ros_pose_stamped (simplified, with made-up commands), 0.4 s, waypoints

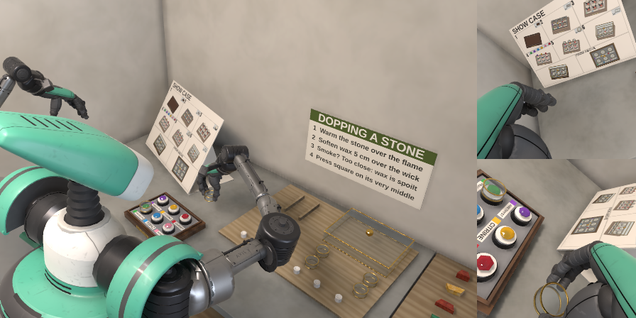R 539 80 99, 0 -1 -100, 22 98 -1, 32, tips 15 23 124, 24 69 125, 7 70 125, -10 43 56, -22 42 51. L 331 463 325, 0 0 -100, -100 0 0, 96, tips 15 12 123, 21 -106 124, 4 -106 125, -13 -107 122, -28 -104 102. Base. Camera -309 -637 932, 69 49 -53, 59 -81 1
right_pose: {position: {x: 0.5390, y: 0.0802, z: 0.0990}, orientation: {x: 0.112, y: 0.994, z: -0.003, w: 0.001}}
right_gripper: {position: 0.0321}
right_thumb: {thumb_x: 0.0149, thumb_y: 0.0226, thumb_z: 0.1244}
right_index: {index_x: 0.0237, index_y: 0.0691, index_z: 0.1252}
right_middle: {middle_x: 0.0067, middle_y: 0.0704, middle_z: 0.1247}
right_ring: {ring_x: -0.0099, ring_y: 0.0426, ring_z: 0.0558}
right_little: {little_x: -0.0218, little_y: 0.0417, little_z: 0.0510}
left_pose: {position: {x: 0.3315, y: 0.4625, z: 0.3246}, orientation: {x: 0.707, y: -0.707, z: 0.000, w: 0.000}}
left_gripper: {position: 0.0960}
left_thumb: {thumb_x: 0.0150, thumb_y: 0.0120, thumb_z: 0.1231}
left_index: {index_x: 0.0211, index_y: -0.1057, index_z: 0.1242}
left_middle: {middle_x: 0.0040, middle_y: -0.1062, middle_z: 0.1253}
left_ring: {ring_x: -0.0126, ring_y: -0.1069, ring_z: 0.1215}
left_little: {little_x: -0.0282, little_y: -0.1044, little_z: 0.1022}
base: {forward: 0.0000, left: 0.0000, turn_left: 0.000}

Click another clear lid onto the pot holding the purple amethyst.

right_pose: {position: {x: 0.4965, y: 0.1977, z: 0.0958}, orientation: {x: -0.009, y: 1.000, z: -0.002, w: -0.001}}
right_gripper: {position: 0.0170}
right_thumb: {thumb_x: 0.0180, thumb_y: 0.0477, thumb_z: 0.1173}
right_index: {index_x: 0.0218, index_y: 0.0562, index_z: 0.1215}
right_middle: {middle_x: 0.0063, middle_y: 0.0595, middle_z: 0.1209}
right_ring: {ring_x: -0.0100, ring_y: 0.0425, ring_z: 0.0559}
right_little: {little_x: -0.0210, little_y: 0.0408, little_z: 0.0517}
left_pose: {position: {x: 0.3314, y: 0.4626, z: 0.3247}, orientation: {x: 0.707, y: -0.707, z: 0.001, w: 0.000}}
base: {forward: 0.0000, left: -0.0001, turn_left: 0.000}
